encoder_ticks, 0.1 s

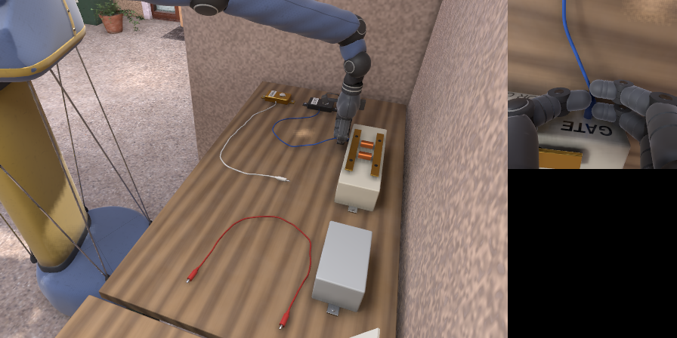R joints 83 -5 -129 25 -65 31 52, 1023 -41 38, -2 1 -100, 22 98 0, 0, tips 0 -13 159, 15 6 160, -15 10 160. Torso joints 816. Camera 748 -1027 707, -1 77 -63, 100 2 1
2988,1987,578,2329,1312,2403,2642,0,0,-13,159,15,6,160,-15,10,160,816

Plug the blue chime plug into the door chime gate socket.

2975,1962,528,2267,1318,2459,2630,0,0,8,144,15,-8,150,-15,-9,149,816
